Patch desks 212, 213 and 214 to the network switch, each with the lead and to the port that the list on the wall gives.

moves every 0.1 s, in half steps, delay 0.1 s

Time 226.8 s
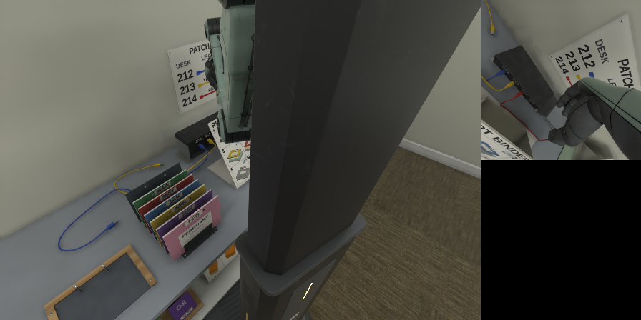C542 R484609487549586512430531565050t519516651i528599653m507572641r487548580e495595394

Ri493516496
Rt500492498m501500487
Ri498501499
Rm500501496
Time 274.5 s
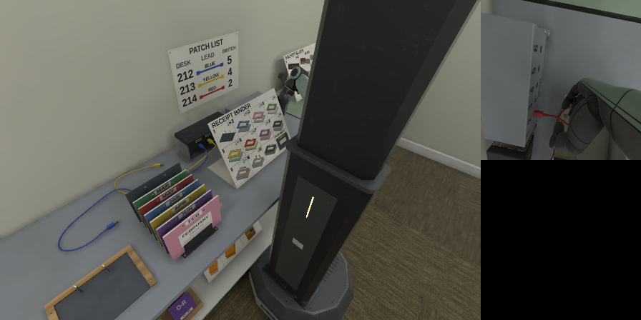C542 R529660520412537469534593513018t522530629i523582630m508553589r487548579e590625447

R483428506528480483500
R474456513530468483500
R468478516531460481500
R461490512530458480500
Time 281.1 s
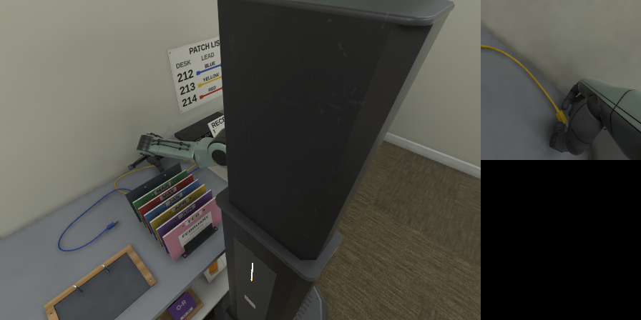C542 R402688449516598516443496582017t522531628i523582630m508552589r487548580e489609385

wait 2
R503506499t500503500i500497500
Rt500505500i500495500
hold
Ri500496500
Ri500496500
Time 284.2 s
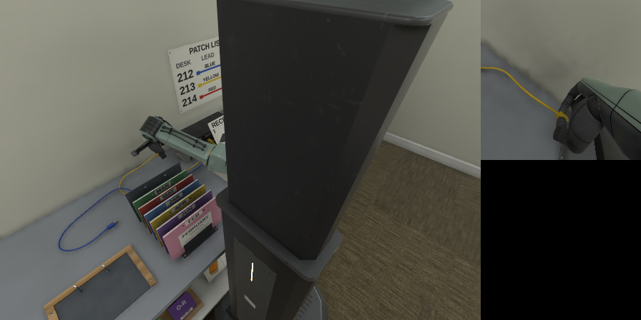C542 R411666445513598517437495577000t520541628i525567630m508554576r487552567e502619380

R538420478498472499500
R540416479496470500500
R540414479496470500500
R540414479497470501500
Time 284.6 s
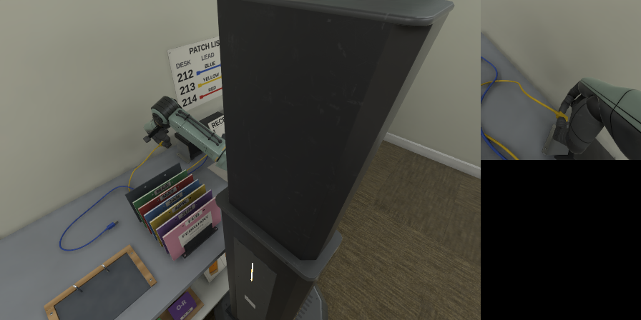C542 R419647440509598518422496562000t520541629i525567631m508554576r487552567e511624378

R539416480497470501500
R537422479497470498500
R531436485497476498500
R522452489497482498500
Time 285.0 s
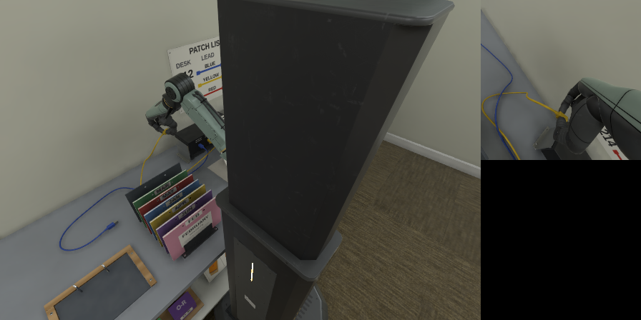C542 R427630435504598519410495543000t520541629i525567631m508554576r487552567e514625380

R513472493497490498500
hold
Rt507521488i504481488
Rt506517491i502485491m500501499r500500499
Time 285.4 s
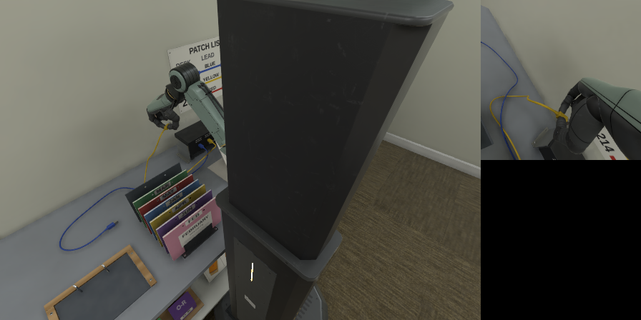C542 R429625434503598518407496537000t520541629i525567631m508554576r487552567e513624382

Rt506513494i502489494m500501498r500501498
Rt505512495i501490495m500500499r500500499
Rt504511495i499490494
Rm500499501
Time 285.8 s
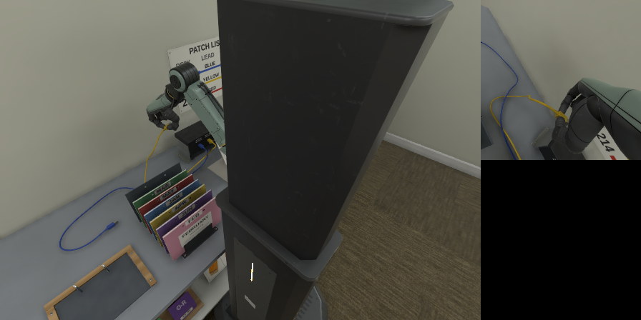C542 R429625434503598517407496537001t523541629i525567631m508555574r487552566e513624382

hold
hold
B502500500
B509500500
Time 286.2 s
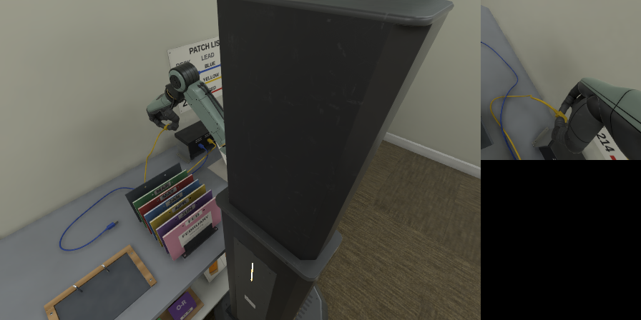C542 R429625434503598517407496537001t523541629i525566631m508554575r487552566e513624382

B519500500
B528500500
B536500500
B543500500
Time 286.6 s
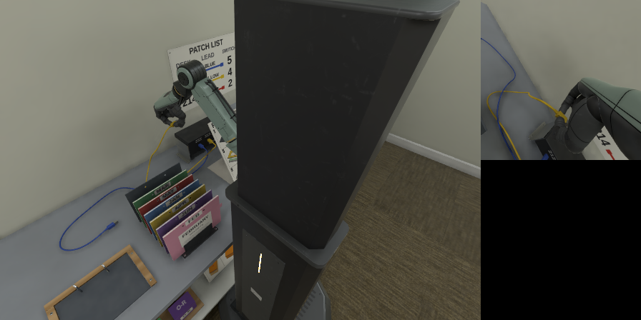C542 R436625441503598518407497537001t523541629i525566631m508554575r487552566e518624387

B549500499
B553500499
B557500500
B559500500
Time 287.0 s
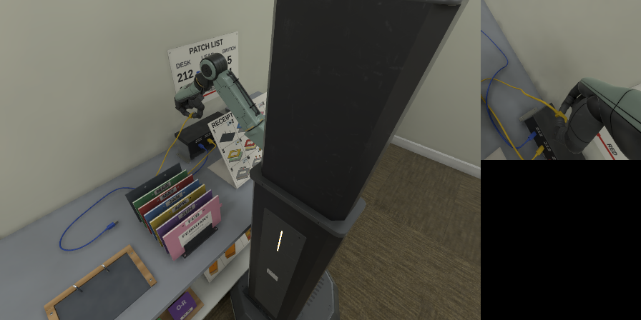C542 R452625457503598517407496537001t523541629i525566631m508554575r487552566e533624403

B559500499
B558500499
B555500500
B551500500
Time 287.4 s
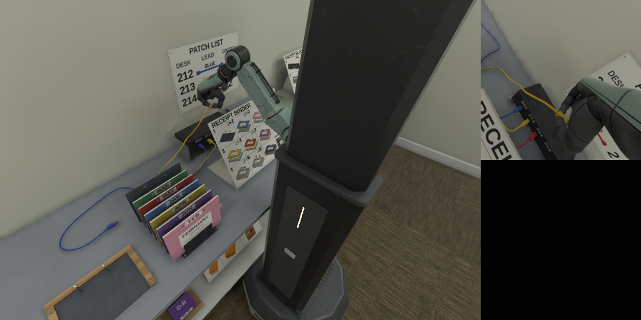C542 R470625476503598517407496538001t523541629i525566631m508554575r487552566e551624422

B545500499
B538500499
B531500500
B522500500
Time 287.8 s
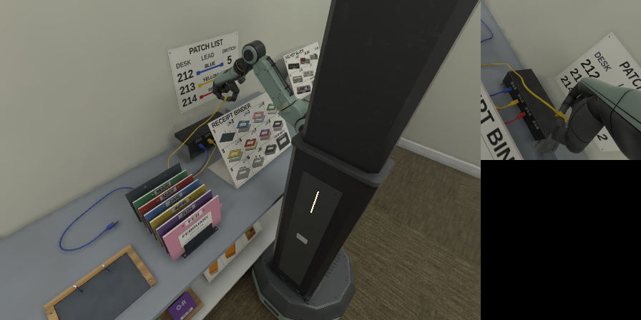C542 R484625490503598517407496538001t523541629i525566631m508554575r487552566e566624436

B513500500
hold
hold
B500500500
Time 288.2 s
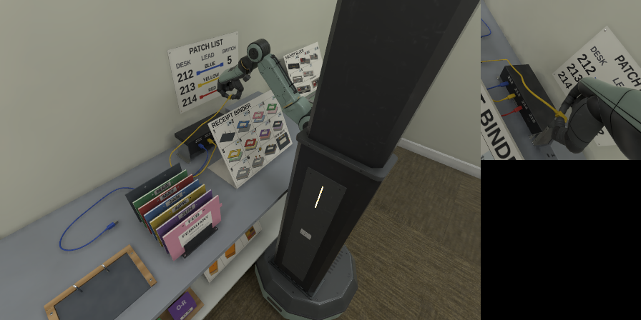C542 R487625494503598517407496538001t523541629i525566631m508554575r487552566e571624441

hold
hold
hold
hold
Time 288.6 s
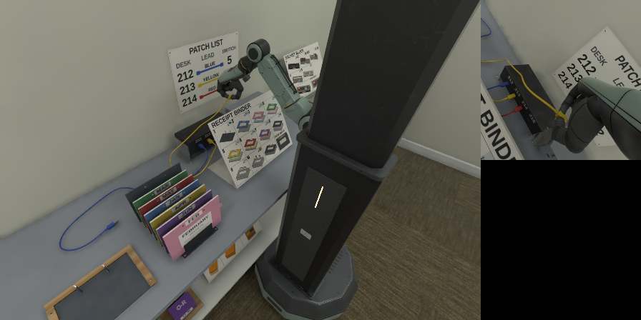C542 R487625494503598517407496538001t523541629i525566631m508554575r487552566e571624441

R515502515500494496500
R533506535500486488500
R551508556500478484500
R566510571500474479500
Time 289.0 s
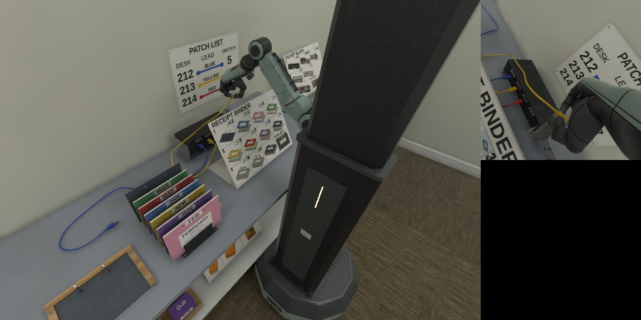C542 R492626499508598518405502531001t523541629i525566631m508554575r487552566e571623443

R573514578500470475500t502513493i502490494m500500501r500500501
R575514579500468475500t502516492i503488493
R575520579501468478500t502518491i503486491
R576528577502468480500t503520489i503484489
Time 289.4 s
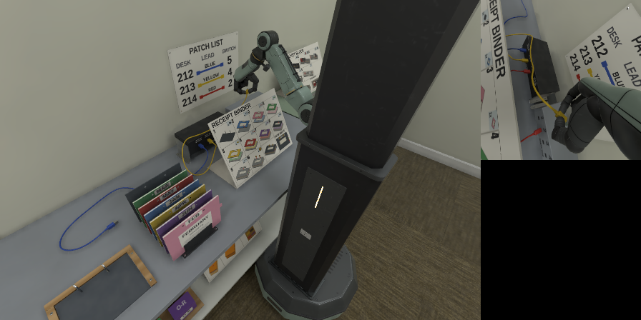C542 R509629516520596522402519507000t523541629i527566631m508554576r487552567e573620454

R577540571503468486500t504521488i501481487
R576550565505468491500t505523487i503479486
R572562559508468498500i505479486
R571572554509468505500
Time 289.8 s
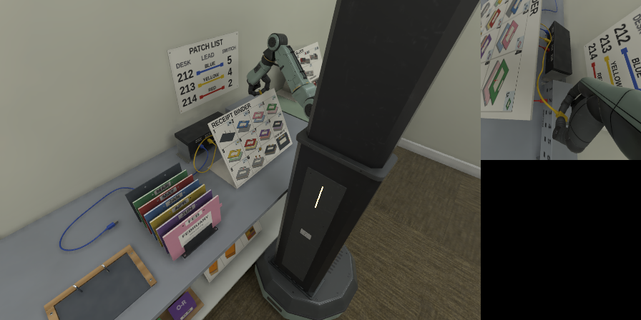C542 R527639532522593530405528483000t522542629i525567631m508554576r487552567e579619462

R568580547509468509500
R565584543507468513500
R566586537502464513500
R567584528499460511500
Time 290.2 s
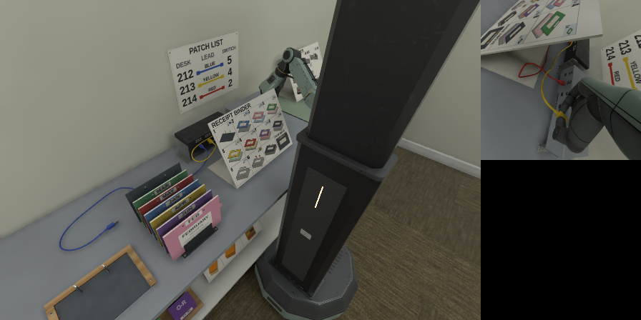C542 R541657542506592538411522461000t521542629i524567631m508554576r487552567e591623461

R561572514492454507500
R556562499483450502500
R546550487478450499500
R540540481475452495500
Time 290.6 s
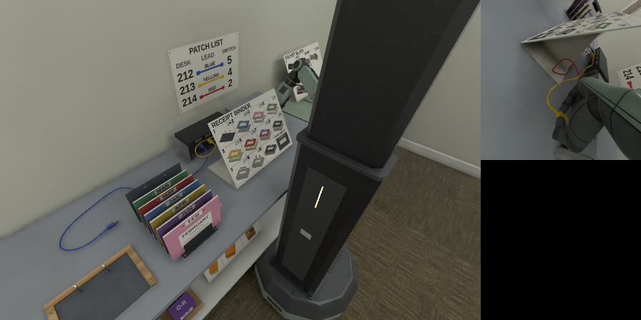C542 R554673544489595528430512430000t522542629i524567631m508554576r487552567e597620468

R534534480478456494500
R531530481479460493500
R524530481482466495500
R514534487487474495500
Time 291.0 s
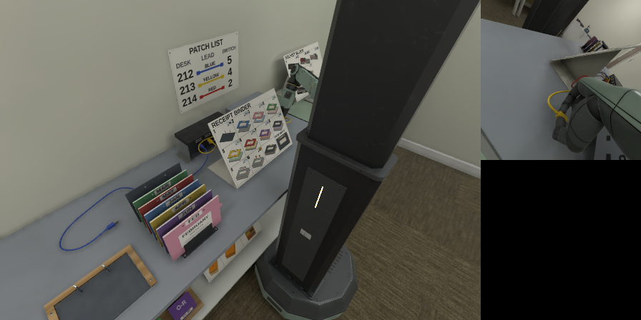C542 R561681538486599507457500410000t522542629i524567631m508554576r487552567e596611480

R507534492491484495500
R501526498
R498516499
R498506499t505521488i504481487
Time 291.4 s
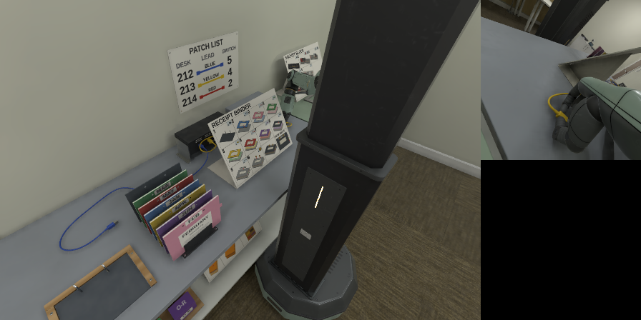C542 R563688536487599500466496406000t522542629i524567631m508554576r487552567e593603488

Rt505522488i504480487
Rt505523487i505479486
Rt505522488i504480487
Rt502511495i501490495
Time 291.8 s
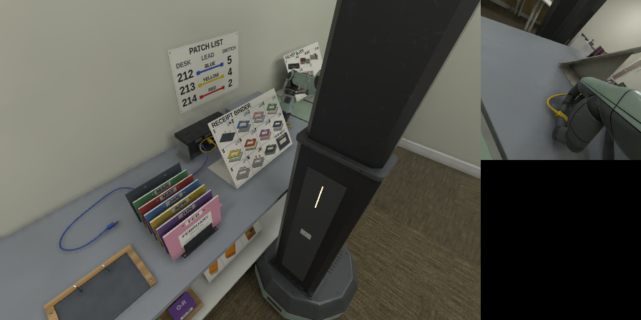C542 R562688536487599500466496406000t522542629i525567631m508554576r487552567e593603488

Rt501500500i501500500
Rt500499500
R500504500t500499500i500501500
Rt500499500i500501500
Rt500498500i500502500
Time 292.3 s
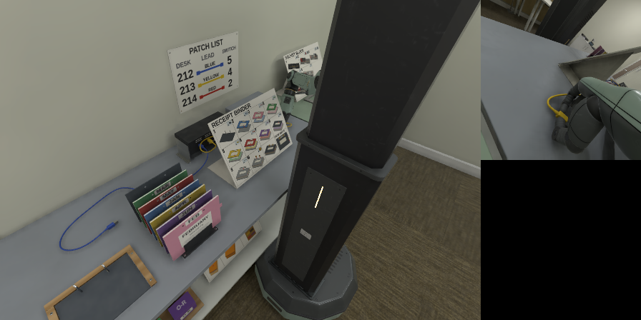C542 R562688536487599500466496406002t522540629i525568630m508554576r487552567e593603488

Rt500494500i499507500m500500501r500499501
Rt500490500i498512500m500499506r500498506
Rt500487501i497516500m500500507r500497508
Rt500487500i497515500m500500507r500497508
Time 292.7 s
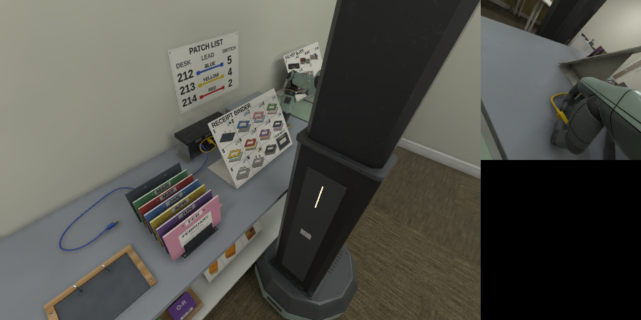C542 R562689536488599500466496406013t522533628i524577630m508553580r487550571e593603488

Rt501490500i498511500m500500507r500499506
Rt501498500i500502500m499499507r500500505
Rt500503500i500496499m499499504r500500502
Rt501513498i502487497m500500498r500500498
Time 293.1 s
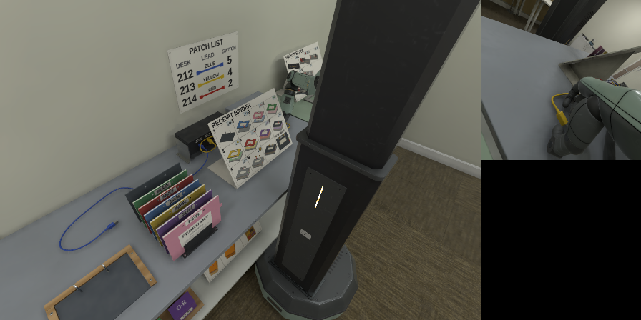C542 R562689536488599501466496406027t522524628i522588630m508553589r487548579e593603488

Rt501520495i503481493m500500496r500500496
Rt502521494i503481493m500500496
Rt501514496i502488496m500500496r500500497
Rt499488503i498513507m500500503r500500504
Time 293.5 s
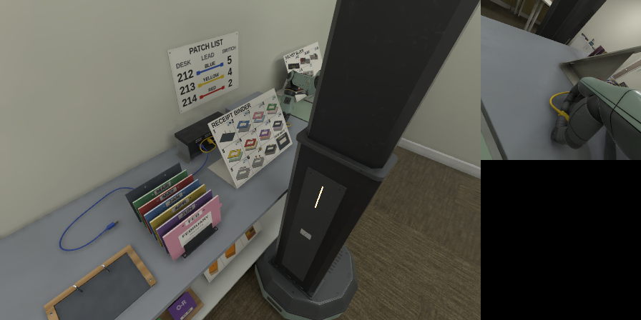C542 R562689536488599501466496406001t523542625i525571625m508552585r487548575e593603488

Rt499484505i497516507m500500503
Rt499483505i497517506
Rt500495502i499506502m500500503
hold
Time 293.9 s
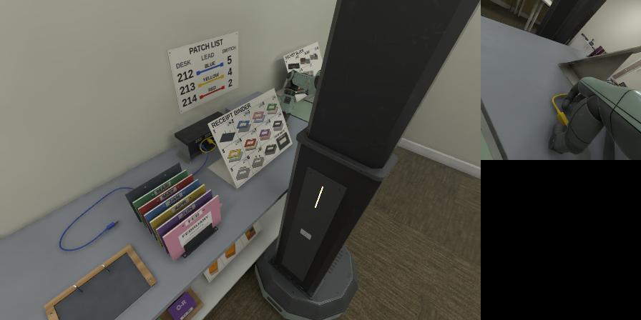C542 R562688537487599501466496406022t522527629i522585631m508552587r487548579e593603488

R498490499t500502499
R497472501500502500500t500502499i500499500
R502466501499518502500i500498499
R505476498496540503500t500501500i500497499
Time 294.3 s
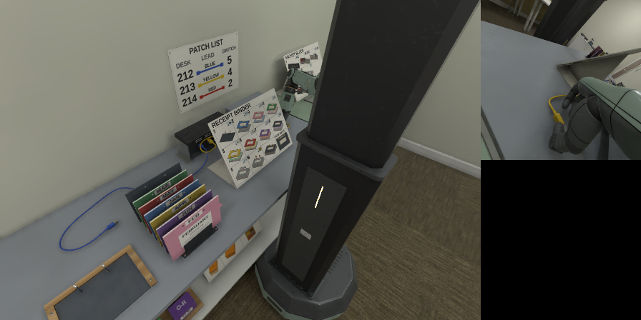C542 R562684537487599501464496407021t522529628i522585631m508552590r487548580e593605486

R509486496495556502500
R511490492492562502500
R512492491490564501500
R511492492488564500500
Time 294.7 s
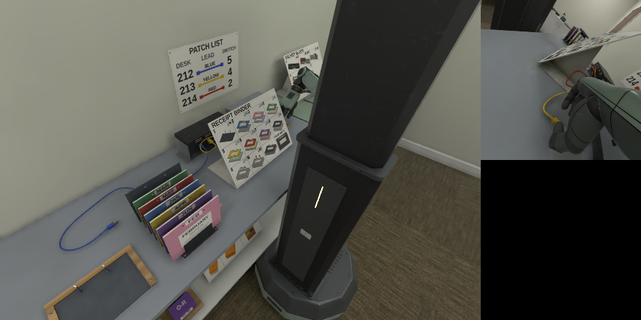C542 R564681536487599502428492431019t522530629i523583631m508552590r487548580e600614477

R509494491487564499500
R508494491487564499500
R507494492487562499500
R506496494485562498500
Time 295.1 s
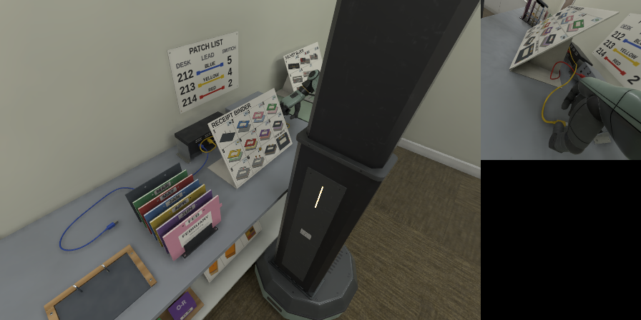C542 R566679534488599498404488474019t522530629i523583631m508552590r487548580e606623464

R506498494485562498500
R506498494484562500500
R504498497484562500500
R505498498486562501500
